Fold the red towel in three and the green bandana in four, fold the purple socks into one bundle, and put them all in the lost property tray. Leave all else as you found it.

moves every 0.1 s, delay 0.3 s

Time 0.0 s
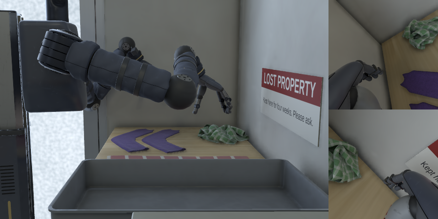C509 R541554580500600500597500522096t515488623i521606624m504606625r487607622l472604602e509529497 L484544661500600500403500477096t515512623i521394624m504394625r487393622l472396602e414558670

hold
B496500502
B486500506
B473500513
B461499520
B450499525
L497499500 B443499527
R499499500 B439498528
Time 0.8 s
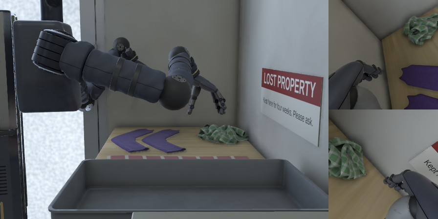C509 R533555582499600500597501525096t515488623i521606624m504606625r487607622l472604602e504529498 L475544662499600500403499475096t515512623i521394624m504394625r487393622l472396602e406558668

L499499499 B438498530
B440498528
B445499525
B453499521
B464499517
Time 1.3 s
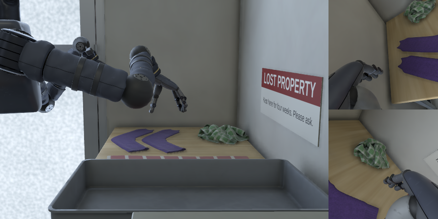C509 R498554588500600500594500535096t515488623i521606624m504606625r487607622l472604602e480529501 L430544660500600500406500465096t515512623i521394624m504394625r487393622l472396602e364558660

R503502499 L504501500 B477500511
R503502500 B490500503
B498500495
B502500485
B503500472
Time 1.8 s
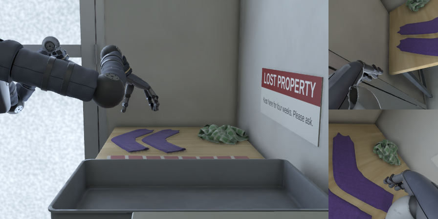C509 R475554588501600500591500541096t515488623i521606624m504606625r487607622l472604602e461529501 L403543656500600500409500459096t515512623i521394624m504394625r487393622l472396602e334558651

B503500460
R500499498 B503500449
R501500498 L501500498 B503500441
B504499434
R500500499 L501500499 B505499428
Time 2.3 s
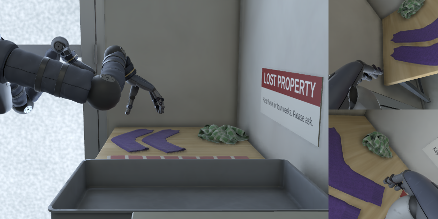C509 R481554576500600500595500532096t515488623i521606624m504606625r487607622l472604602e459529492 L417544651500600500405500468096t515512623i521394624m504394625r487393622l472396602e344558651

B505499424
R500500499 B505499423
B505499424
B505499427
B504499431
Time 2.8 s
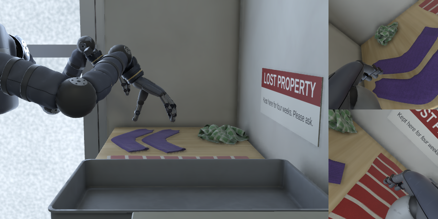C509 R492554534500600500600500503096t515488623i521606624m504606625r487607622l472604602e444529459 L452544625500600500400500497096t515512623i521394624m504394625r487393622l472396602e384558647

B504499437
B503499445
B503500454
L499499501 B502500465
R500500502 B502500476
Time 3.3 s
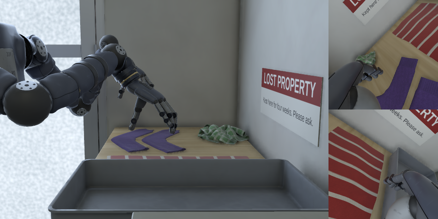C509 R490554498500600500598500478096t515488623i521606624m504606625r487607622l472604602e425529437 L474544595500600500402500522096t515512623i521394624m504394625r487393622l472396602e414558634

L500500502 B501500489
R500500502
L499500502
hold
hold
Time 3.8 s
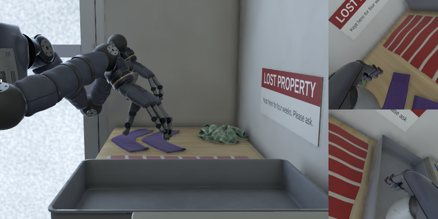C509 R488555487500600500596500470096t515488623i521606624m504606625r487607622l472604602e418529431 L479544586500600500404500529096t515512623i521394624m504394625r487393622l472396602e423558628

L500500499
hold
hold
hold
hold
R500499501501501500500
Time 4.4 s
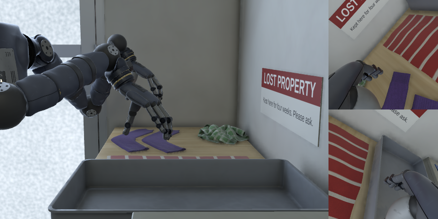C509 R488555488500600500596500471096t515488623i521606624m504606625r487607622l472604602e418529432 L479544586500600500404500529096t515512623i521394624m504394625r487393622l472396602e422558629

R500499503503501500500e500498499
R500498506506502500500e501495498
R499497508508503500500e501494498
R499496509509504501500e501493498
R499494511511505501500e502490498
R499493513514507502500e502489497
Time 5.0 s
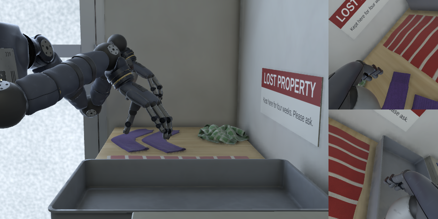C509 R488554490500600506595502468096t515488623i521606624m504606625r487607622l472604602e419527431 L479544586500600500404500529096t515512623i521394624m504394625r487393622l472396602e422558629

R498492516516508503500e502490498
R497491517518509503500e501488496
R496490519519510504500e501487496
R495488521521511506500e501487496
R494487522523513509500e500486495
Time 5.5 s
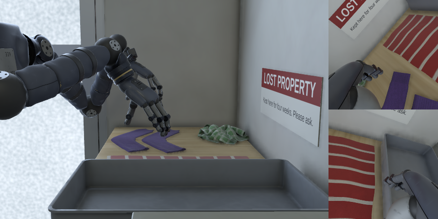C509 R487551497499596527591513460096t515488623i521606624m504606625r487607622l472604602e419523430 L479544586500600500404500529096t515512623i521394624m504394625r487393622l472396602e422558629

R493487523526515511500e499486494
R491488525528516513500e499488495
R489488528530517516500e498492495
R488490530532519520500e498495496
R487494532535520525500e497501496
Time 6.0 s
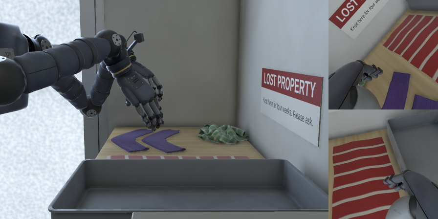C509 R484544510498576564576543452096t515488623i521606624m504606625r487607622l472604602e420516427 L479544586500600500404500529096t515512623i521394624m504394625r487393622l472396602e422558629

R486499533538521529500e496507496
R487504531539522532500e493514494
R488510527539521534500e492523496
R490515523538521534500e490531498
R493519517536521535500e488533498
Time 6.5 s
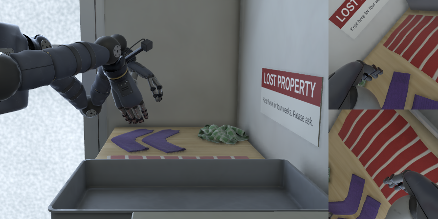C509 R477538530510518598525595480096t515488623i521606624m504606625r487607622l472604602e418516425 L479544586500600500404500529096t515512623i521394624m504394625r487393622l472396602e422558629

R495523512535522536500e487533500
R498526506534524538500e486533501
R502527499533526540500e485531501
R508529492533528541500e486527502
R514530485532530543500e490520503
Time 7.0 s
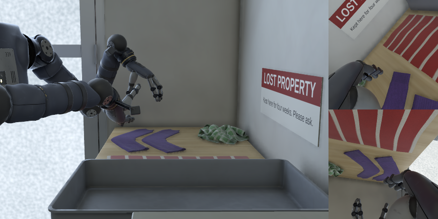C509 R475544539549476584471586542096t515488623i521606624m504606625r487607622l472604602e413529424 L479544586500600500404500529096t515512623i521394624m504394625r487393622l472396602e422558629

R520529478530530543500e495512503
R525525475527529540500e500503503
R527518474524528536500
R526513475520525532500
R525508477518523528500
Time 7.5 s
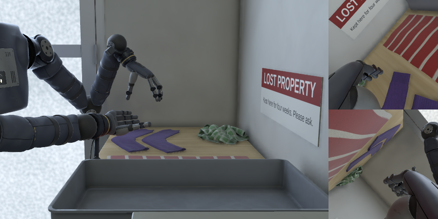C509 R484562530596506527473506596096t515488623i521606624m504606625r487607622l472604602e407541426 L479544586500600500404500529096t515512623i521394624m504394625r487393622l472396602e422558629

R522504478517522526500e513484504
R518503479516522525500e513481503
R514502482515521524500e512481503
R511501484514519522500e511482504
R508501486513519521500e510482503
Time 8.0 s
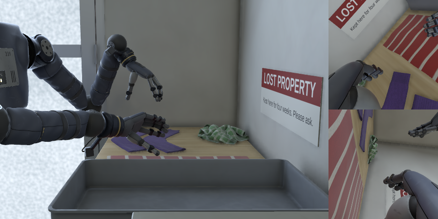C509 R496569517586551497521471593096t515488623i521606624m504606625r487607622l472604602e412536427 L479544586500600500404500529096t515512623i521394624m504394625r487393622l472396602e422558629

R504501488512518520500e509483503
R500500490511517519500e508484503
R498499491510516518500e507485503
R497499493509515517500e506486503
R496498494508514515500e506487504
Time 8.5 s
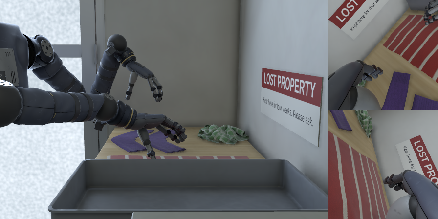C509 R500572508550586489568469566096t515488623i521606624m504606625r487607622l472604602e418525429 L479544586500600500404500529096t515512623i521394624m504394625r487393622l472396602e422558629

R494498496507513514500e505487503
R494498497506511513500e504488502
R494497498505509512500e504490503
R494497498504508510500e503491502
R494497499503508508500e502492501
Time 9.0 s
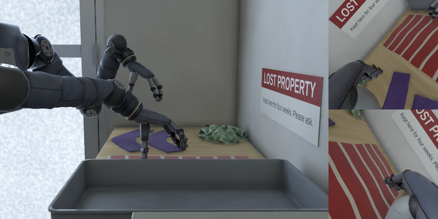C509 R498572505523597493589482543096t515488623i521606624m504606625r487607622l472604602e421519430 L479544586500600500404500529096t515512623i521394624m504394625r487393622l472396602e422558629

R495497500503506507500e502492501
R496498500502504506500
R497498500501503504500
R498499500501502502500
hold
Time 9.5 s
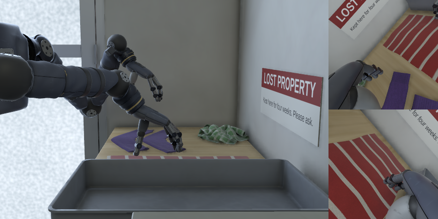C509 R494570504504600499596496528096t515488623i521606624m504606625r487607622l472604602e422514431 L479544586500600500404500529096t515512623i521394624m504394625r487393622l472396602e422558629

hold
hold
R500502500t500506501i500494501m500493500r500493500l500495503 L504509488t500494501i500506501m500507500r500507500l500505503e498496506
R500504500t500512501i500488501m500488500r500488500l500491505 L508519474t500489501i500512501m500512500r500512500l500509505e497491512
R500505500t500512501i500486501m500488500r500488500l501491504 L511527465t500488501i500514501m500512500r500512500l501509504e501487513
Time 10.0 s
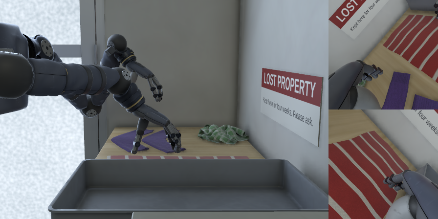C509 R493570504500600500597500525096t515488623i521606624m504606625r487607622l472604602e423514432 L479544586500600500404500529096t515512623i521394624m504394625r487393622l472396602e422558629

R500506500t500512500i500489500m500488500r500488500l501490504 L513531461500499500500t500488500i500511500m500512500r500512500l501510504e507493502
R500506500t500512500i500489500m500488500r500488500l500492503 L513532459t500488500i500511500m500512500r500512500l500508503e511506486
R500506500t500511500i500490500m500488500r500489500l500490502 L513532458t500488500i500510500m500512500r500511500l500510502
R499506500t500508500i500497500m500498500r500495500l500494501 L513531459499499499500i500503500m500502500r500506500l500506501
R499506500t500501500i500498500m500498500r500498500l500498500 L512528462t500499500i500502500m500502500l500502500
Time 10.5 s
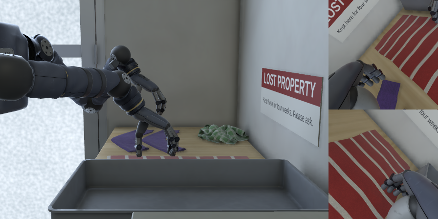C509 R493573504500600500597500525066t515506624i521587626m504588625r488588622l472590609e423515432 L485558568499600501404499528067t515494624i521413626m504412625r488412622l472410609e425555630

R500505500t500504500i500497500m500498500r500498500l500499499 L510525467t500496500i500503500m500502500r500501500l500501499
R500504500t501514498i500491499m500494499 L509522471t501486498i500509499m500506499r500501500
R500503500t500503500i500498500m500499500r500499500l500499500 L508518477t500498500i500502500m500501500l500501500
R500503500t500496500i500502500m500500501 L506513482t500504500i500498500m500499500
Rm500501500 L503507490m500499500
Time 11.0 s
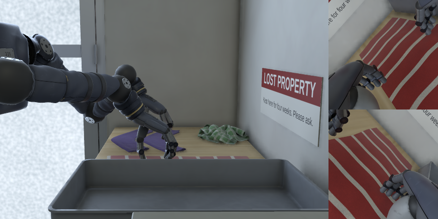C509 R493575504500600500597500525051t515514624i521580626m504581625r488581622l473583609e422517432 L491572550500600500404500527052t515486624i521420626m504419625r488418622l473417609e429562617

hold
hold
hold
hold
hold
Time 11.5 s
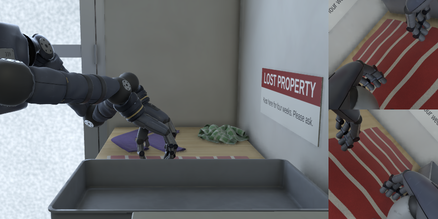C509 R493576504500600500597500525051t515513624i521580625m504580625r488581622l472583609e422517432 L493576544500600500404500528052t515487624i521420625m504420625r488419622l473417609e430565611

Le508488512
Le515475523
Le517469525
Le516468522
Le515468519
Le514469516
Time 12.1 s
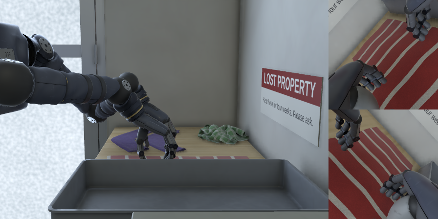C509 R493576504500600500597500525052t515513624i521580625m504580625r488581622l472583609e422517432 L493576544500600500404500527052t515487624i521420625m504420625r488419622l472417609e435556619

Le513469513
Le512469511
Le511470509
Le511471507
Le510472505
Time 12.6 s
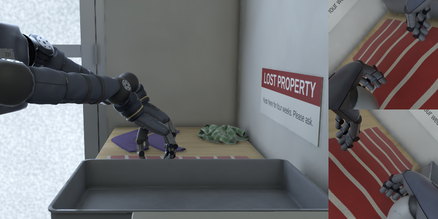C509 R493576504500600500597500525052t515513624i521580625m504580625r488581622l472583609e422517432 L493576544500600500404500527052t515487624i521420625m504420625r488419622l472417609e441542626

Le509473503
Le508473503
Le508474501
L500500500
Le502493500
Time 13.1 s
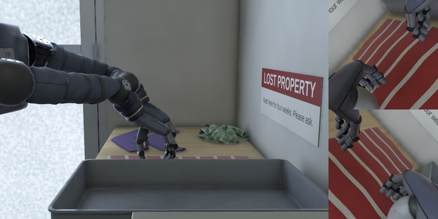C509 R493576504500600500597500525052t515513624i521580625m504580625r488581622l472583609e422517432 L493576544500600500404500527052t515487624i521420625m504420625r488419622l472417609e446527629

hold
hold
hold
R500510499 L499509500
R500519499 L499519500
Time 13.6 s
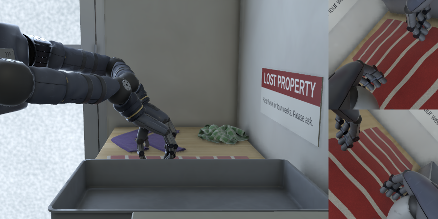C509 R493576504500600500597500525052t515513624i521580625m504580625r488581622l472583609e422517432 L493576544500600500404500527052t515487624i521420625m504420625r488419622l472417609e449519630

R499522500 L500522500
R500518500 L500518500
R500515500e500506503 L499515500
R500512500e501503503 L499512499
R499509500 L500509500
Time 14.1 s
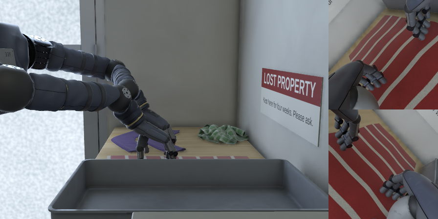C509 R493583504500600500597500525052t515513624i521580625m504580625r488581622l472583609e422521433 L493583544500600500404500528052t515487624i521420625m504420625r488419622l472417609e448522629

R500506500 L500506500
R500506499 L500507501
hold
Rm500500501
Rt500500501 Li500499500m500500501
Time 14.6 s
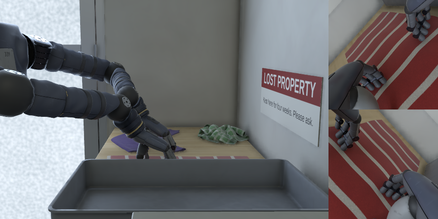C509 R493588504501600500597499525052t515513624i521580625m504580625r488581622l472583609e422523434 L493587544501600500404501528052t515487624i521420625m504420625r488419622l473417609e448524628

Rt500505501i500496500m500496501r500496500l500497500 Lt500495501i500504500m500504501r500504500l500503500
Rt500505500i500495500m500495500r500495500l500496500 Li500505500r500505500l500504500
Ri500495500m500495500r500495500l500496500 Lt500495500i500505500m500505500r500505500l500504500
Rt500505500i500495500m500495500r500495500l500496500 Lt500495500i500505500m500505500r500505500l500504500
Ri500495500m500495500r500495500l500496500 L501507501i500505500m500505500r500505500l500504500
Rt500505500i500495500m500495500r500495500l500496500 Lt501495500i500505500m500505500r500505500l500504500
Rt501500500i500495500m500495500r500495500l500496500 Lt501499500i500505500m500505500r500505500l500504500
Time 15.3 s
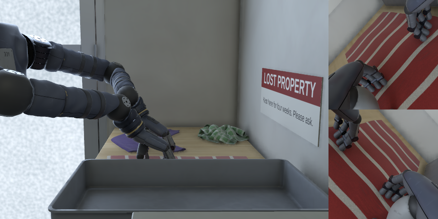C509 R492587504501600500597499525046t515515624i521576625m504576625r488576622l472579609e422523434 L493587544500600500404501528047t514486625i521425625m504423625r488423622l472421609e448524628

Ri500495500m500495500r500495500l500496500 Li500505500m500505500r500505500l500504500
Ri500494500m500495500r500495500l500495500 Li500505500m500505500r500505500l500505500
Ri500494500m500495500r500495500l500495500 Li500506500m500505500r500505500l500505500
Ri500494500m500495500r500495500l500495500 Lt501498500i500506500m500505500r500505500l500505500
Ri500493500m500495500r500495500l500495500 Li500507500m500505500r500505500l500505500
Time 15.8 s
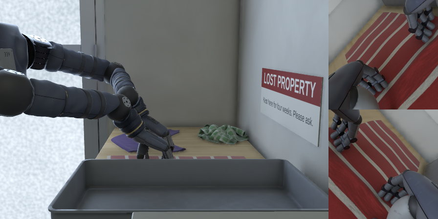C509 R493587504501600500597499525039t515514625i521569626m504568625r488567622l472572609e422523434 L493587544501600500404501528041t514487625i521431626m504431625r488432622l472428609e448524628

Rt500502500i499492499m500495500r500495500l500494500 Li500507500m500505500r500505500l500506500
Ri499498499m500495500r500495500l500494500 Li500503499m500505500r500505500l500506500
Rm500495500r500495500l500494500 Lm500506500r500505500l500506500
Rm500495500r500494500l501494500 Lm500506500r500505500l500506500
Rm500494500r500494500l501494500 Lm500506500r500505500l501506500
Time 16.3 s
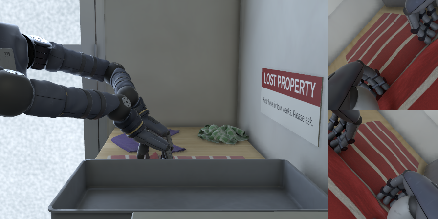C509 R493587505501600501597499525033t515514625i522563626m504561626r488560622l472564609e422523434 L493587544501600499404501528035t514487625i522436626m504438626r488439622l472436609e448524628

Rm500494500r500494500l500494500 Lm500505500r500506500l501506500
Rm500495500r500494500l500494500 Lm500505500r500506500l500506500
Rm500495500l500494500 Lm500505500r500506500l500506500
Rm500495500 Lm500505500
Rt501512499i500497499m500499499r500503499l500502499 Lt501492500m499500500r500497499l500499500
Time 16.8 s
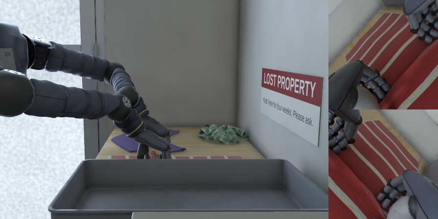C509 R493587505501600500597499525028t515515625i521563625m504553626r488551622l472555610e422523434 L493587544501600499404501528028t514485624i521438625m504446625r488447622l473445610e448524628

Rt502524496i500491498m500497498 Lt502481498i499506499m500502499l500497499
Rt503535491i500486495m500494496r500502500l500503500 Lt503469493i499512496m500505497r500497500
R502504499t503531490i499486495m500492496r500499500l500499500 L502505502t504464489i499516494m501509496r500501501l501500500
R504494500i499489496m501492497r500497500l500496500 L504495501i499513495m501508497r500504500l500503500
R505482499t501519493r500497500 L506482501t501482493
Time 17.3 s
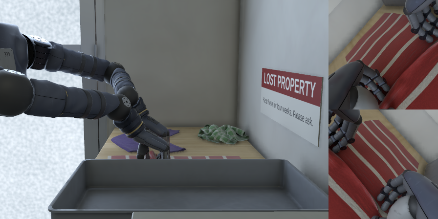C509 R492588504500600500597500525015t515524624i521559624m504548624r488550621l472552609e422523434 L493587544500600500404500528021t514481624i521440625m504450625r488450621l472449609e448524628

R509467500500500501500t501520492i500489496 L509467501500499500500t501482493i499511496m500508497
R511457499t501521492i500488496 L512457501t501481493i500512496e505480500
R514452499500500499500t501522491 L514452500t501480492i500513495e506478499
R516452500500500498500i499487495 L517451500500500498500t501479491i500513495e505480499
R518452500501500497500 L519452500500500497500i499513495e505481498
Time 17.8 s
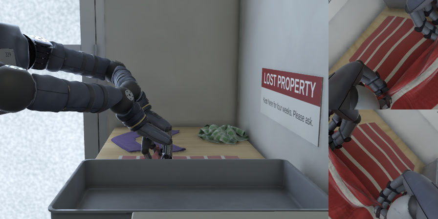C509 R495581504500600500597500525000t518536622i521553623m507547625r488547621l472549609e423519434 L495581544500600500404500527000t517463621i520447623m506454625r488453621l472451609e449522629

R519452499501500496500t500523490 L520452500499500496500t500478491
R520452499501500495500e505476506 L520452499499500496500t500478491
R520453500501500495500 L520453500499500496500i497513494
R521453500501500496500 L520453500499500495500t500477490i497514494
R521453499501500496500 L520453500499500495500
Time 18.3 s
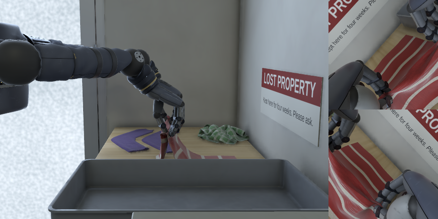C509 R504554504504600501597496525000t518536622i523552624m508547625r488547621l472549609e426507436 L505554544504600499404504527000t518463622i523449624m507454625r488453621l472451609e451511628

R519452497501500495500i497487494 L519453498498500495500
R516452494501500495500e501479507 L517452495498500495500e506482488
R513452491502500494500e499478504 L514451492499500494500i499515493e508480488
R511451487502500493500e496480499 L510451488499500493500e507481485
R507452482502500493500e494483494 L506452484498500493500e507482483
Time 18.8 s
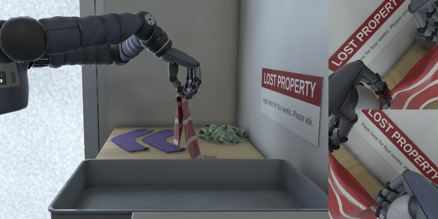C509 R516528504512599503596488525000t518536622i522552624m508547625r488547621l472549609e428495441 L516528544512599497404513526000t518463622i520448625m507454625r488453621l472451609e454503624

R503453478502500492500e492484488 L503453480497500492500e507482481
R498458472502500491500 L499458474498499492500e508483478
R494463466502500492500 L494463467498499492500e508482474
R491471459501500495500 L491470459498500494500
R489479455501500497500 L489479455
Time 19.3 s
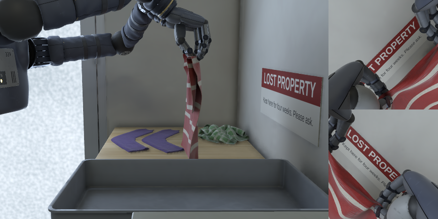C509 R521502496524597506594475524000t518537622i520553624m507547625r488547621l472549609e425485440 L522502537524597493407525526000t517463623i518448625m507454625r488453621l472451609e459492616

R487488452 L487488452500500499500
R486495450 L486495451
R485499450e478504472 L485499450e504490459
R484501451 L484500450e501490459
R484500451 L484500451e499492457
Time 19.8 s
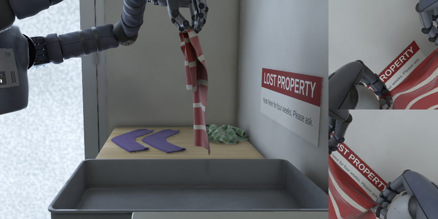C509 R516488471533594509591466523000t518537622i520553624m507547625r488547621l472549609e414484422 L516487512532594491409533525000t517463623i518448625m507454625r488453621l472451609e464483592

R485500451 L484500451e496493456
R485500450 L485500451e493492456
R485500450 L485500451
R485502453 L484502453
R485506458 L484506459
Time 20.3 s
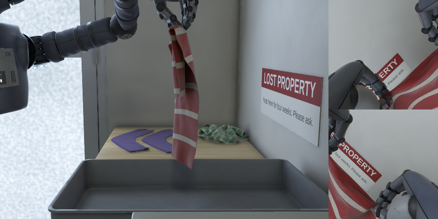C509 R509487447533594509591466523000t518537622i520553624m507547625r488547621l472549609e405487411 L509487487532594492409533525000t517463623i518448625m507454625r488453621l472451609e464479573

R486514471 L486514471
R488521484 L488522483
R491523494 L491523494
R493519499 L493520500e503506503
R496511501 L496512502e502502504
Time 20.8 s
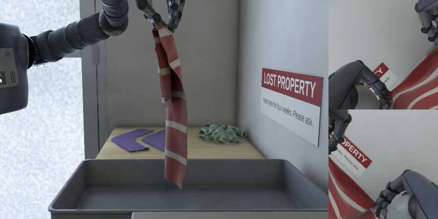C509 R500492423533594509591466523000t518537622i520553624m507547625r488547621l472549609e393493401 L500492463532594492409533525000t517463623i518448625m507454625r488453621l472451609e459480551

Le501502502
hold
hold
hold
hold
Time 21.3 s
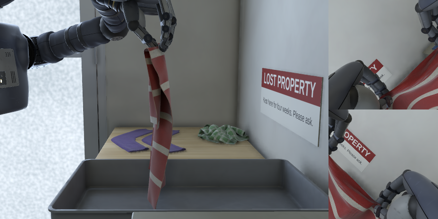C509 R497499422533594509591466523000t518537622i520553624m507547625r488547621l472549609e390497399 L498499462532594491409534524000t517463623i518448625m507454625r488453621l472451609e459482552

hold
hold
R496515500499500503500e494500497 L497515500501500502500
R492530501498500505500e491505495 L493530499501501505500
R487538501499500506500 L487538499501501506500
